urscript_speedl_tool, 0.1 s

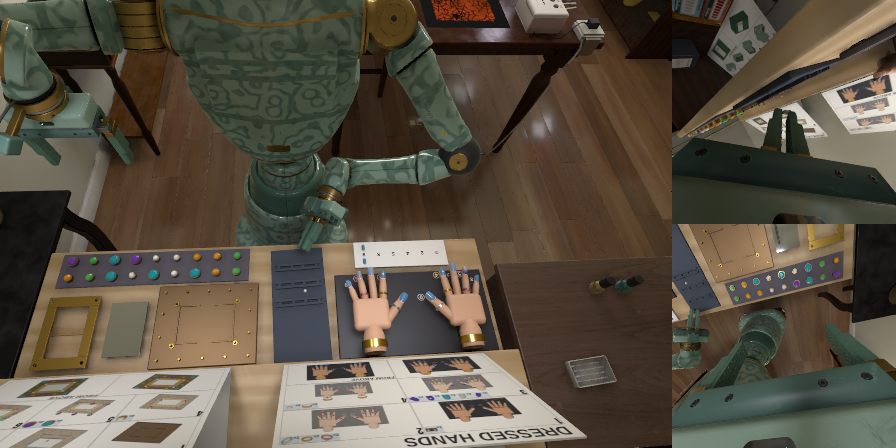R -391 540 408, 1 100 1, -100 1 -6, 110. L -32 854 395, -42 26 -87, 62 -61 -49, 7. Base. Camera 1682, 5 88 47, 100 -5 0

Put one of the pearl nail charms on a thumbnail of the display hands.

speedl(in_tool([0.000, 0.000, 0.000, 0.00, 0.00, 0.00]), a=5) # right
rq_move(0) # right
speedl(in_tool([0.001, 0.004, 0.001, 0.00, 0.07, 1.70]), a=5) # left
rq_move(238) # left
set_base([0.000, 0.000, 0.00])
